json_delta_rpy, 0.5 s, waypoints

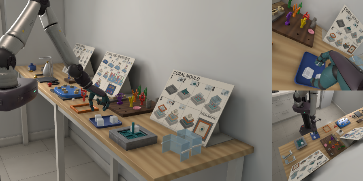R 395 308 77, 0 0 -100, 93 36 0, 43, tips 14 18 124, 24 76 126, 6 76 125, -10 40 66, -21 39 60. Base. Camera 754 -1174 573, -11 96 -25, 99 12 3

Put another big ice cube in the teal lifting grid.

{"arm": {"position": {"x": -1.9, "y": 5.7, "z": -37.4}, "rotation": {"roll": -0.3, "pitch": -0.3, "yaw": -0.1}, "grip": 0.46, "thumb": {"thumb_x": 0.1, "thumb_y": -0.6, "thumb_z": 0.0}, "index": {"index_x": 0.0, "index_y": 0.2, "index_z": 0.0}, "middle": {"middle_x": 0.0, "middle_y": 0.3, "middle_z": 0.0}, "ring": {"ring_x": 0.0, "ring_y": 0.1, "ring_z": -0.1}, "little": {"little_x": 0.3, "little_y": 0.5, "little_z": -0.3}}}
